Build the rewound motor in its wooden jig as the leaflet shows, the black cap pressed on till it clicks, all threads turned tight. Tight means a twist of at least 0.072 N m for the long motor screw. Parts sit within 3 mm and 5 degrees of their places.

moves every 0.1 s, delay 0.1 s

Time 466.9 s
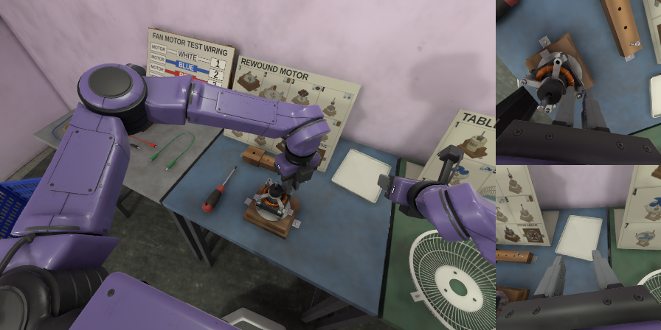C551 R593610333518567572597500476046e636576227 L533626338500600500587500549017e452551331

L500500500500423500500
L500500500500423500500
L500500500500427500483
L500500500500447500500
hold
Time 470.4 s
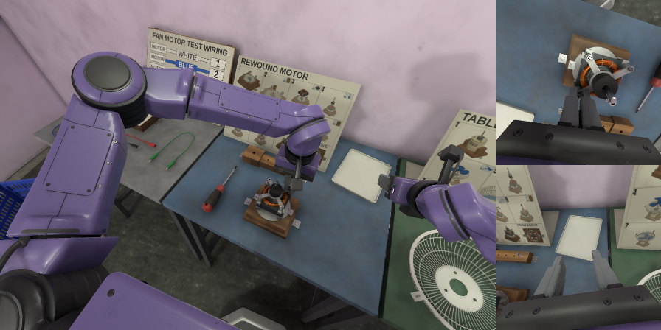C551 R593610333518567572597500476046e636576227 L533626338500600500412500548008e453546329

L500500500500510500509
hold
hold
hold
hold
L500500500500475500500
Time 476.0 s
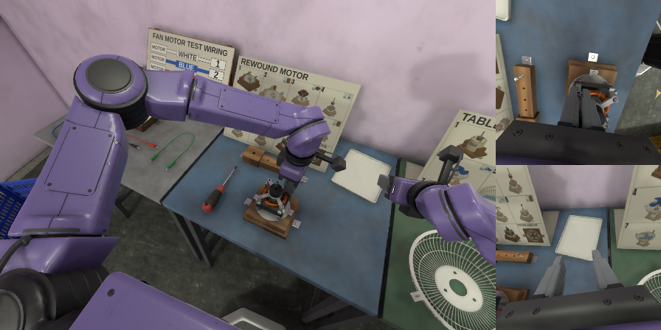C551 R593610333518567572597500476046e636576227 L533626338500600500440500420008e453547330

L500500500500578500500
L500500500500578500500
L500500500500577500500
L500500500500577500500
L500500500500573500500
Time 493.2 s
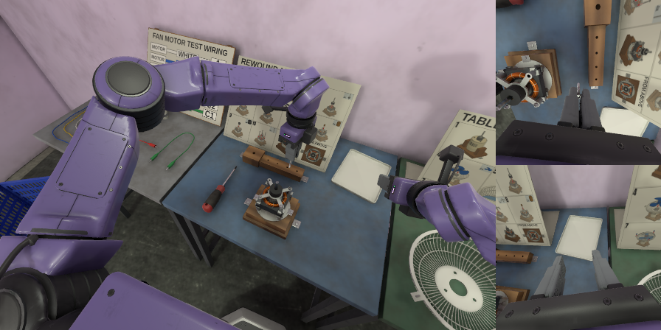C551 R593610333518567572597500476046e636576227 L534618360501600501558499581008e457546329

L461477463499431501500
L470488471499451500500
L481501482499473501500
L491507491
hold
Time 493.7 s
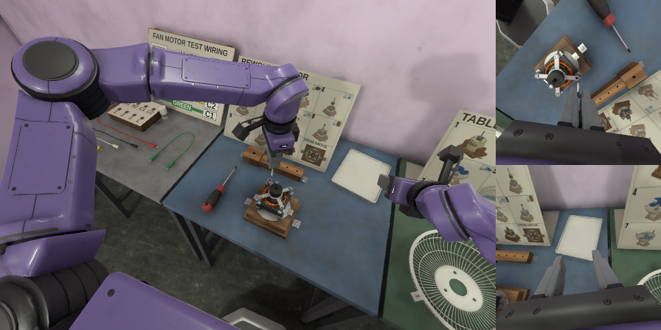C551 R594610333518567572597500476046e636576227 L520610346501600501480499598008e440540327

hold
hold
hold
hold
L500501500500498499500
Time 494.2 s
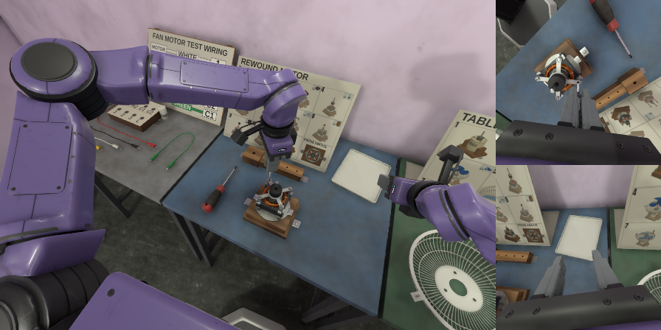C551 R593610333518567572597500476046e636576227 L519612345499600500477500597008e439540327

L500502500500492500500
L500503500500485500500e500499499
L499505500500486500500
L500506500
L500507500
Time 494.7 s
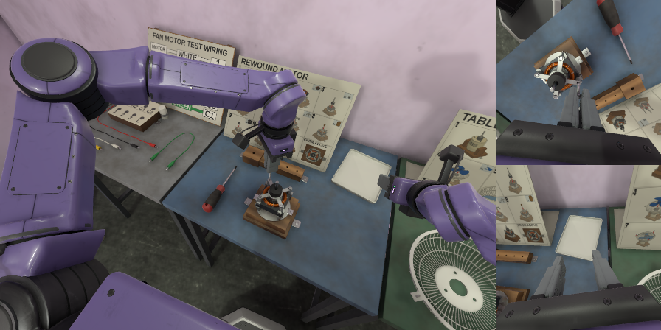C551 R593610333518567572597500476046e636576227 L519613345500600500466500594008e439540326

L500507500
L500507500
L500507500
L500507500
L500507500
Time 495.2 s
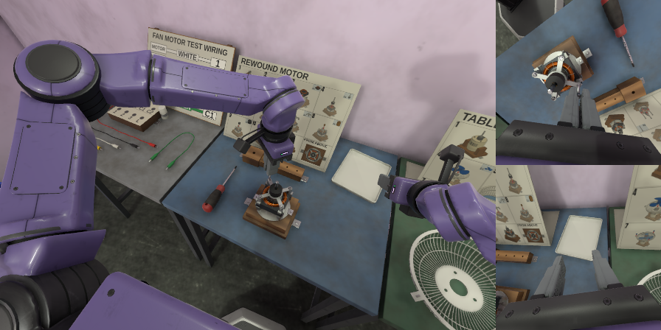C551 R593610333518567572597500476046e636576227 L519616345500600500463500593008e440541327

L500508500
L500508500
L500508500
L500507500
L500507500
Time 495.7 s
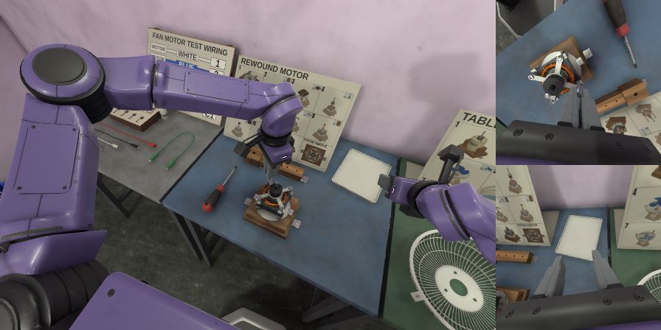C551 R593610333518567572597500476046e636576227 L519619345500600500463500593008e440543328

L499507500
L499507500
L500507500
L500507500
L500508500
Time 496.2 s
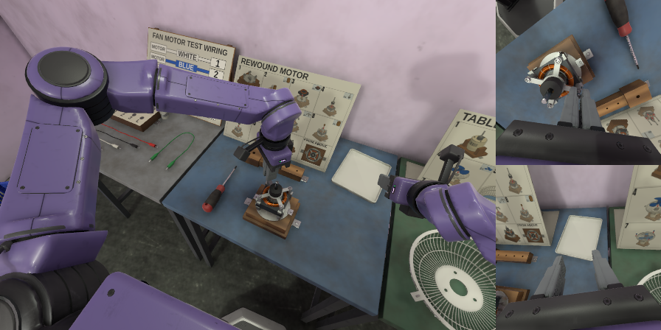C551 R593610333518567572597500476046e636576227 L519622345500600500463500593008e440544328

L500508500
L500507500
L500505500
hold
hold
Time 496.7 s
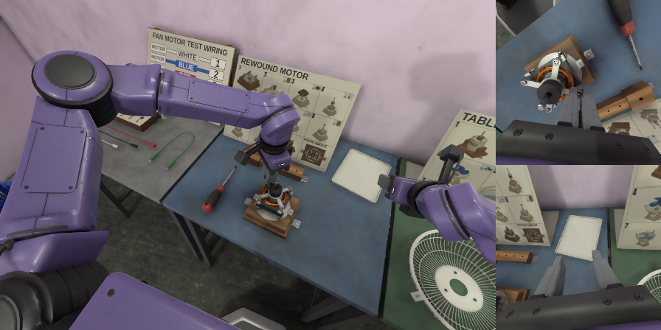C551 R593610333518567572597500476046e636576227 L519625345500600500463500593008e441545329

L500501501500524500500
L500501501500549500500
L500501501500569500500
L500501501500575500500
L500501501500577500500
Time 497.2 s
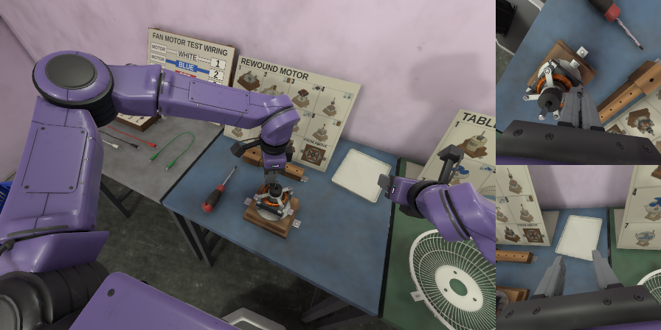C551 R593610333518567572597500476046e636576227 L519625345500600500505500600008e441545329

L500501500500577500500
L500501500500578499500
L500501500500577499500
L500501500500577500500
L500501500500577500500
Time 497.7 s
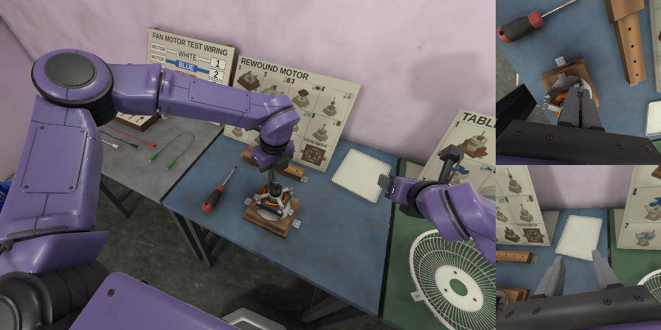C551 R593610333518567572597500476046e636576227 L519625345500600500591500540008e441545329

L500501500500577500500
L499501500500578500500
L499501500500578500500
L499501500500577500500
L499501500500577500500
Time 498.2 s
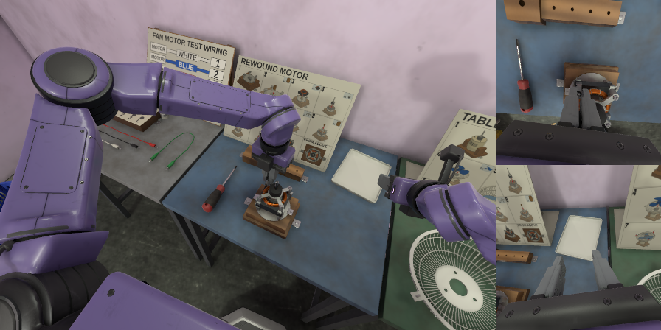C551 R593610333518567572597500476046e635576227 L519625345500600500577500436008e441544328

L499501500500577500500
L499501500500577500500
L499501501500577500500
L499502501499577500500
L499502501500578500500
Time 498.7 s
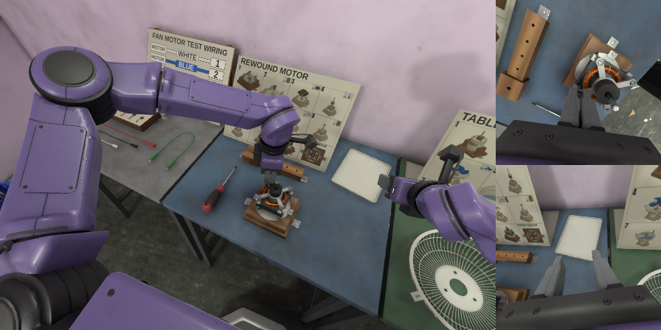C551 R593610333518567572597500476046e635576227 L519625345500600500477500403008e441543328

L499502501500578500500
L499502501500577500500
L499502501500577500500
L499502501500577500500
L499502501500577500500
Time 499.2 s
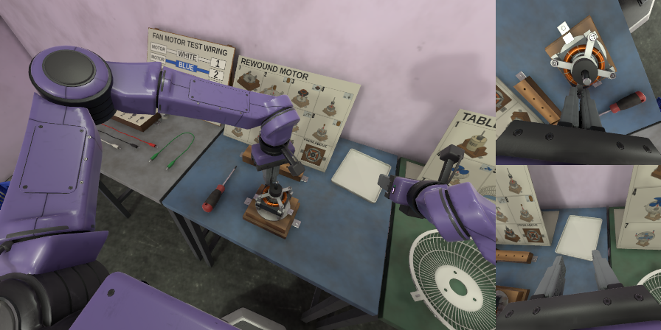C551 R593610333518567572597500476046e635576227 L519625345500600500403500477008e441543328

L499502501500573500500
L500502501500553500500
L500502501500529500510
L500502501500510500509
hold
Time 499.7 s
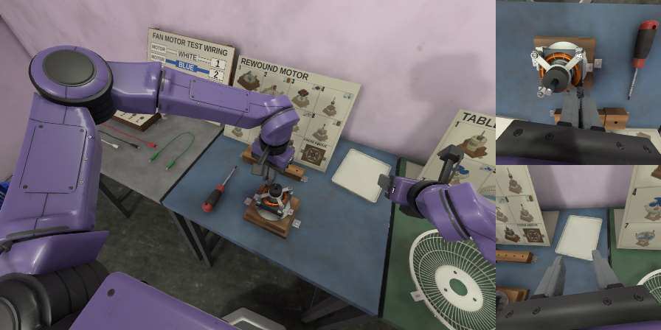C551 R593610333518567572597500476046e636576227 L519626345500600500421500562018e442543328

hold
hold
hold
L499499500500475500500
L499499500500450500500
L500499500500430501500
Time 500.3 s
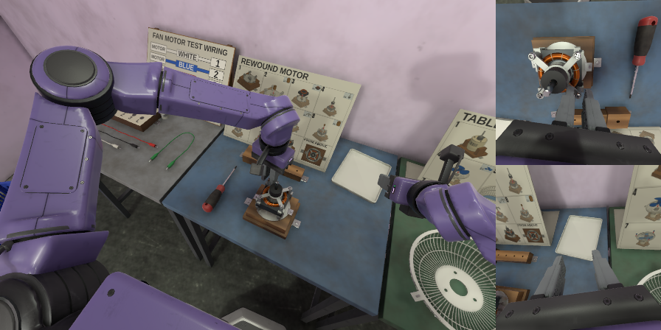C551 R593610333518567572597500476046e636576227 L519626345500600500420500560017e442543328

L500500500500425501500e502497499
L500500500500423500500
L500500500500423500500
L500499499500423500500
L500499499500423500500
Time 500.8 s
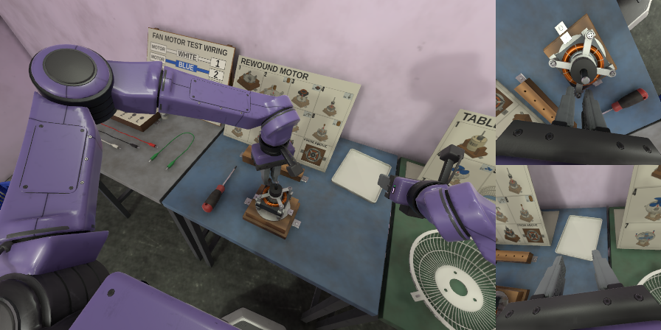C551 R593610333518567572597500476046e635576227 L519626345500600500408500461017e442543328

L500499500500423500500
L500500500500422500500
L500500500500422500500
L500500500500423500500
L500500500500423500500
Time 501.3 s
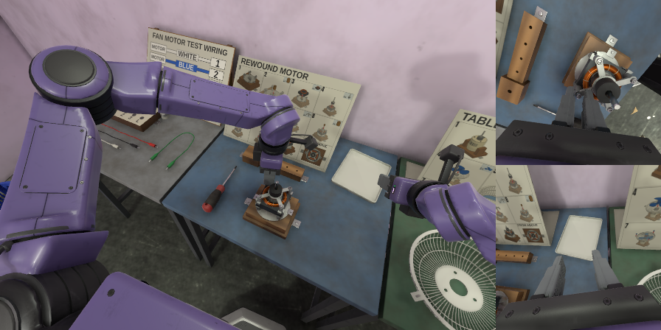C551 R593610333518567572597500476046e636576227 L519626345500600500495500400017e441543328

L500500500500423501500
L500500500500423501500
L500499500500423501500
L500499500500423500500
L500499500500422500500
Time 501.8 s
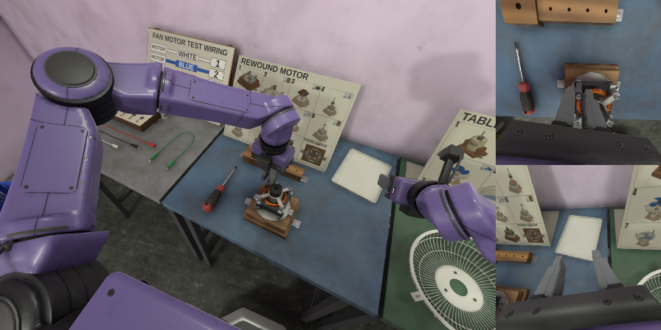C551 R593610333518567572597500476046e636576227 L519625345500600500587500450017e441544328

L500500500500423500500
L500500500500423501500
L500500500500423501500
L500500499500422500500
L500500499500422500500
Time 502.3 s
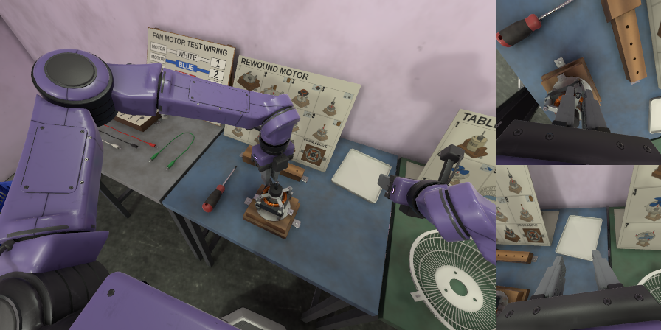C551 R593610333518567572597500476046e636576227 L519625345500600500583500556017e441545329

L499499500500423500500
L499499500500423500500
L500499500500427500483
L500500500500447500500
L500500500
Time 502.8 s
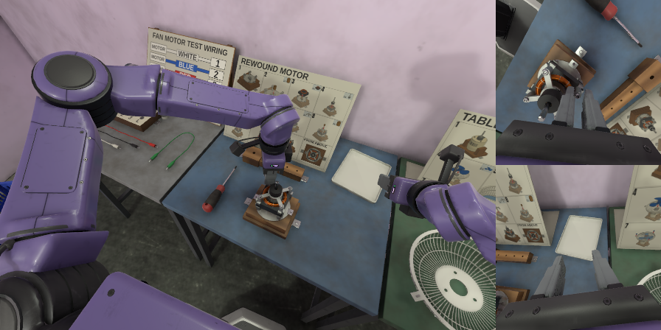C551 R593610333518567572597500476046e636576227 L519625345500600500487500599010e440546329

hold
L500500501500502500500
L500500501500524500500
L500500501500549500500
L500500501500568500500
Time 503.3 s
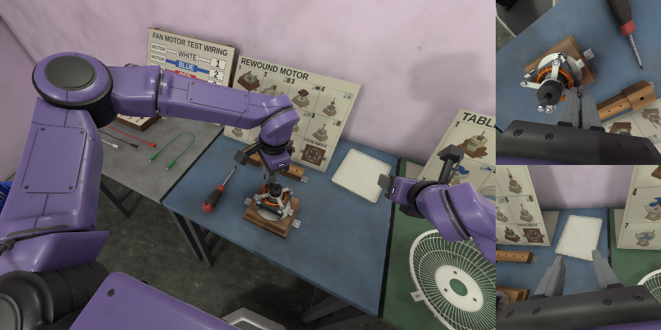C551 R593610333518567572597500476046e636576227 L519625345500600500469500595008e440546329

L500500501500576500500
L500500500500577500500
L500500500500577500500
L500500500500577500500
L500500500500577500500
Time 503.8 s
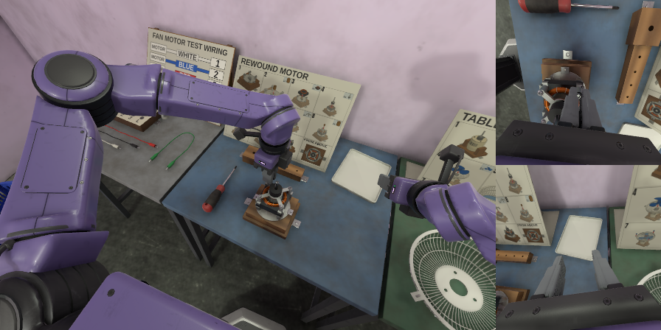C551 R593610333518567572597500476046e636576227 L519625345500600500565500576008e441545329

L500500500500577499500
L500500500500577499500
L500500500500577499500
L500500500500577500500
L499500500500578500500
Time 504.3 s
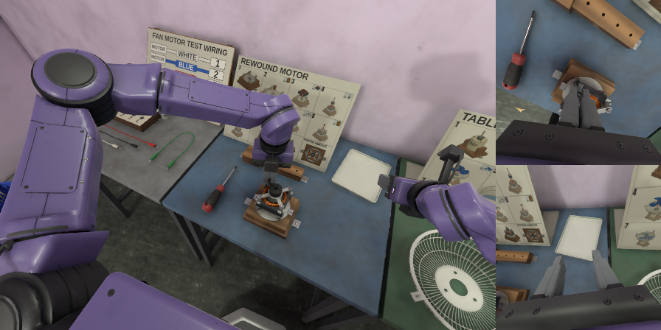C551 R593610333518567572597500476046e635576227 L519625345500600500597500476008e441544329

L499500500500578500500
L499500500500578499500
L499500500500577499500
L499500500500577500500
L499500500500577500500
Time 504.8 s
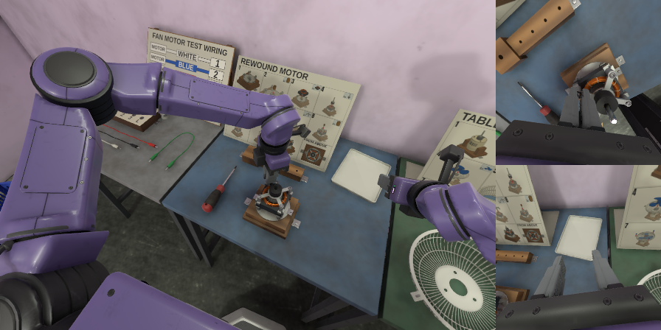C551 R593610333518567572597500476046e635576227 L519625345500600500521500402008e441544328

L499500501500577500500
L499501501500577500500
L499501501500577500500
L499501501500577500500
L499501501500577500500
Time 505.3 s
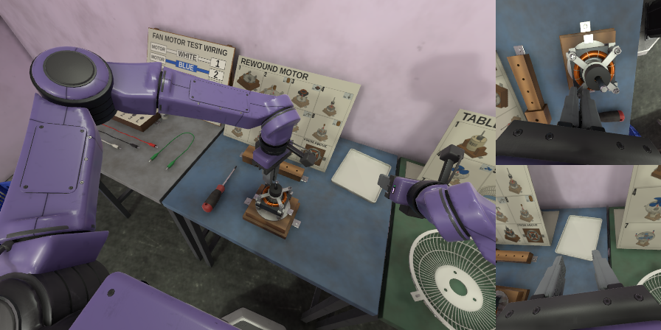C551 R593610333518567572597500476046e635576227 L519625345500600500422500438008e441544328

L499501501500577500500
L499501501500577500500
L499501501500573500500
L500501501500553500500
L500501501500529500510
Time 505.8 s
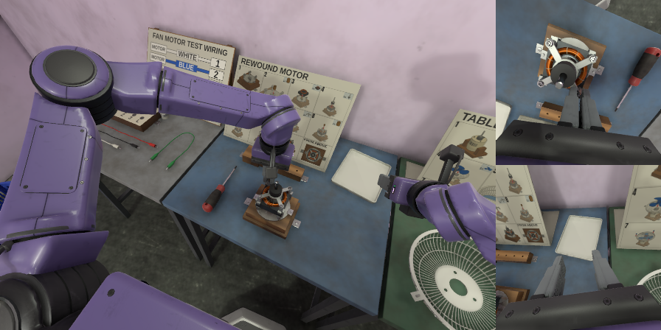C551 R593610333518567572597500476046e635576227 L519625345500600500409500541008e442543328

L500501501500510500509
hold
hold
hold
hold
L500499500500475500500e500497499
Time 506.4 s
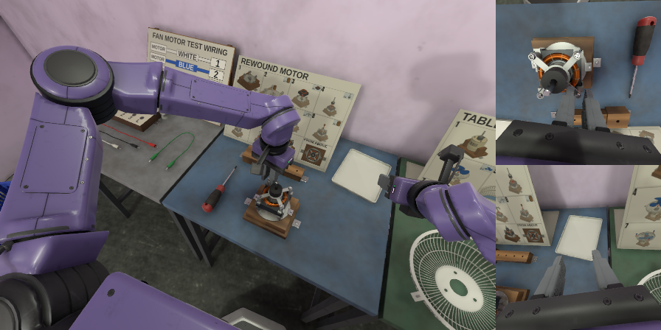C551 R593610333518567572597500476046e636576227 L519626345500600500422500563017e442543328

L500499500500451500500
L500499500500431500500
L500500500500425500500
L500500500500423500500
L500500500500422500500
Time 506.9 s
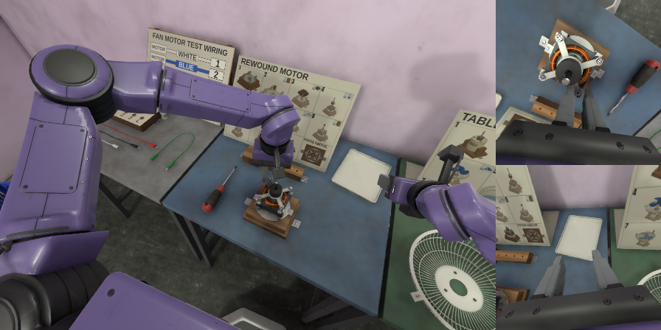C551 R593610333518567572597500476046e636576227 L519625345500600500400500504017e442543328

L500500500501422500500
L500500500500423500500
L500500500500423500500
L499499500500423500500
L499499500500423500500
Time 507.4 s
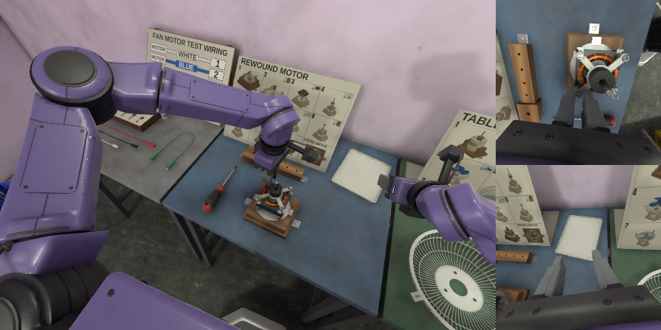C551 R593610333518567572597500476046e636576227 L519626345500600500452500412017e441544328

L500500500500423500500
L500500500500423500500
L500500500500423501500
L500500500500422501500e501497499
L500500499500422500500
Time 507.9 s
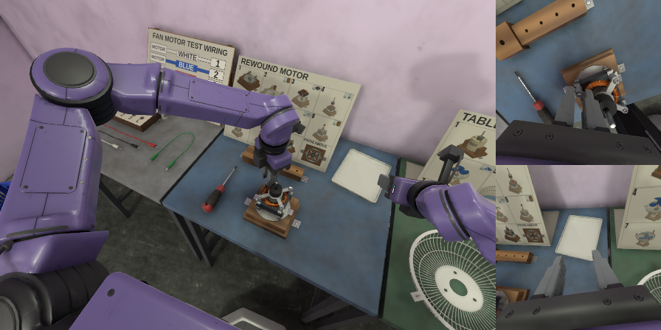C551 R593610333518567572597500476046e636576227 L519625345500600500557500418017e441544328

L500500499500423500500
L500499499500423500500
L500499500500423500500
L500500500500423501500
L500500500500423501500
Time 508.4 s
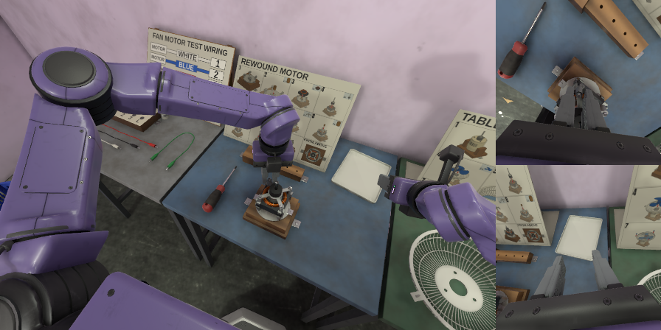C551 R593610333518567572597500476046e636576227 L519625345500600500599500515017e441544328

L500500500500423500500
L500500500500422500500
L500500500500422500500
L500500500500423500500
L500500500500427500483
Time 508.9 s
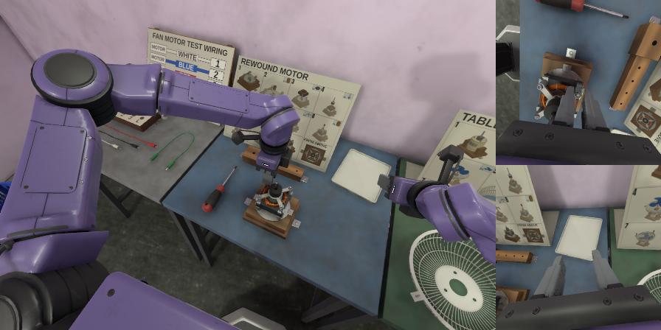C551 R593610333518567572597500476046e636576227 L519625345500600500530500595017e441545329

L500500500500448500500
L500500501500471500500
hold
L500500501500502500500
L500500501500525500500
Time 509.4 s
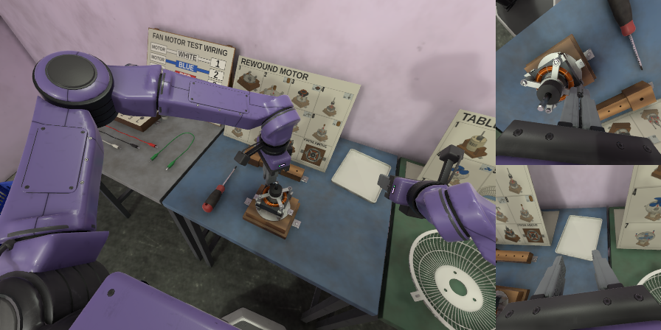C551 R593610333518567572597500476046e636576227 L519625345500600500463500593007e441545329

L500500501500549500500
L500500501500567500500
L500500501500575500500
L500500501500577500500
L500500501500577499500
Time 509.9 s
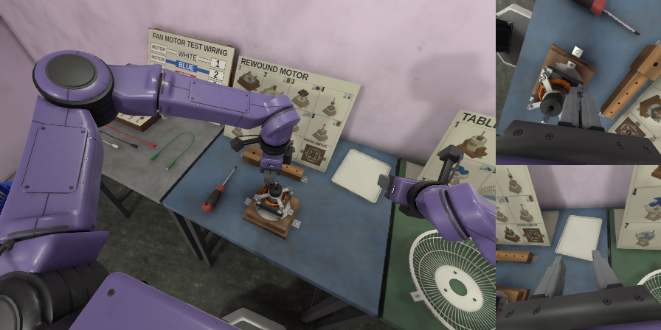C551 R593610333518567572597500476046e636576227 L519625345500600500526500596007e441545329

L500500500500577499500
L500500500500577499500
L500500500501577500500
L500500500501577500500
L500500500500577500500
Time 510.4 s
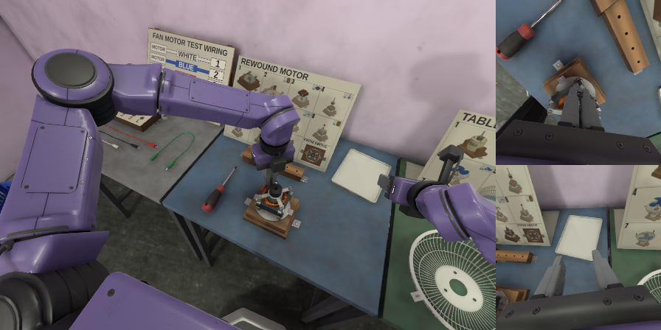C551 R593610333518567572597500476046e636576227 L519625345500600500598500520007e441544329

L499500500500578500500
L499500500500578500500
L499500500500577499500
L499500500500577500500
L499500501499577500500
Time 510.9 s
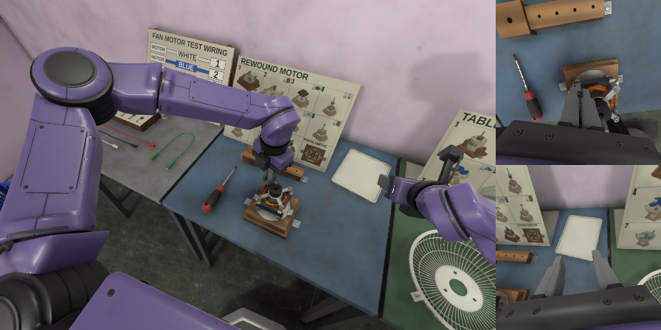C551 R593610333518567572597500476046e635576227 L519625345500600500561500421007e441544328

L499500501500577500500
L499500501500577500500
L500500501500577500500
L499500501500578500500
L499500501500577500500
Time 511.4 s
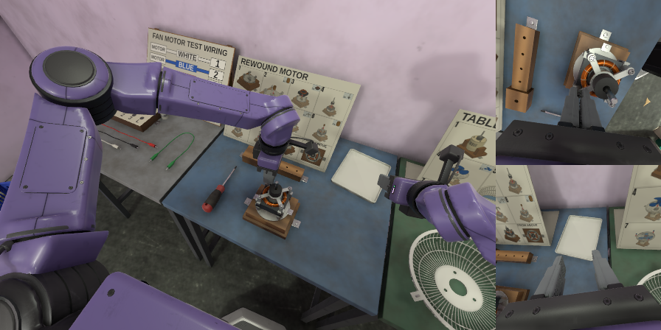C551 R593610333518567572597500476046e635576227 L519625345500600500456500410007e441544328

L499500501500577500500
L499500501500577500500
L499500501500577500500
L499500501500577500500
L500500501500573500500
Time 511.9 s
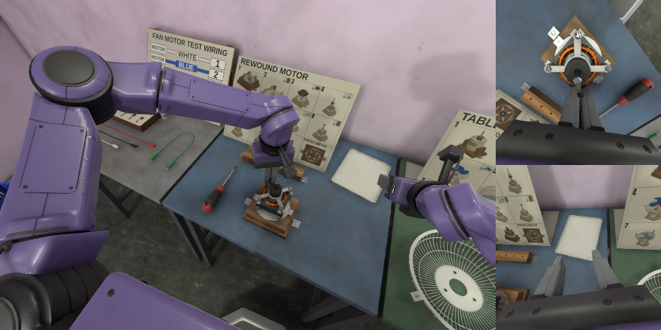C551 R593610333518567572597500476046e635576227 L519625345500600500400500499007e441543328

L500500501500553500500
L500500501500529500510
L500500501500510500509
hold
hold
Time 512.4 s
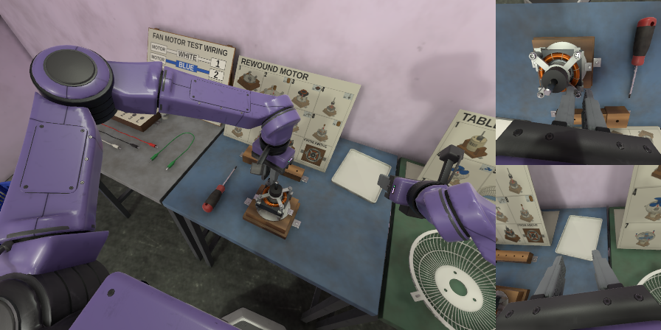C551 R593610333518567572597500476046e636576227 L519626345500600500422500563016e442543328

L500500499
hold
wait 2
L499500500500476500500
L499500500500451500500
L500500500500430500500
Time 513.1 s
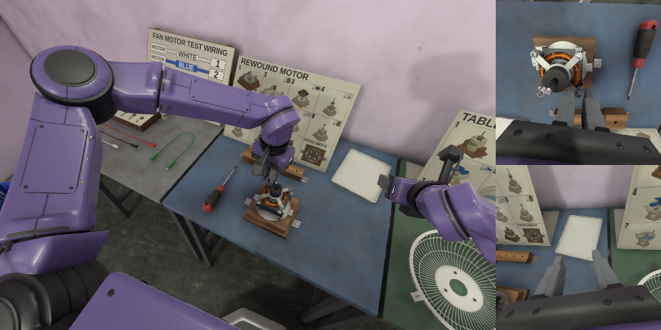C551 R593610333518567572597500476046e635576227 L519626345500600500415500553016e442543328

L500500500500424500500
L500500500500423500500e501498499
L500500500500423500500
L500500500500423500500
L500500500500423500500
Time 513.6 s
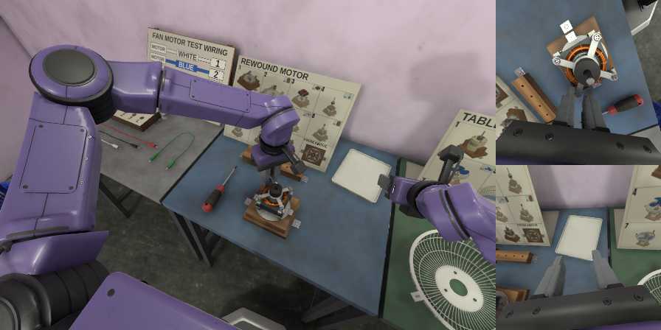C551 R593610333518567572597500476046e636576227 L519626345500600500413500451016e442543328

L500500500500423500500
L500500500500423500500
L500500500500422500500
L500500500500422500500
L500500500500423501500
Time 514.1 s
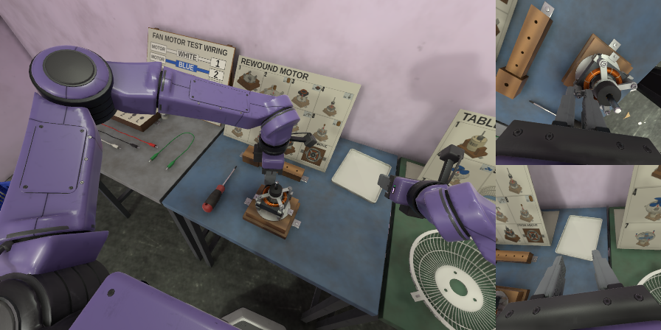C551 R593610333518567572597500476046e636576227 L519626345500600500506500400016e442543328

L500500500500423501500
L500500500500423501500
L500500500500423500500
L499500500500423500500
L499500499500423500500
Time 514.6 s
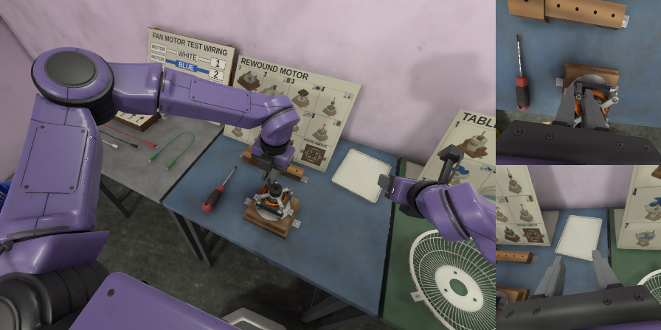C551 R593610333518567572597500476046e635576227 L519626345500600500592500460016e442544328

L500500499500422500500
L500500499500422501500
L500500500500423501500
L500500500500423501500
L500500500500423500500
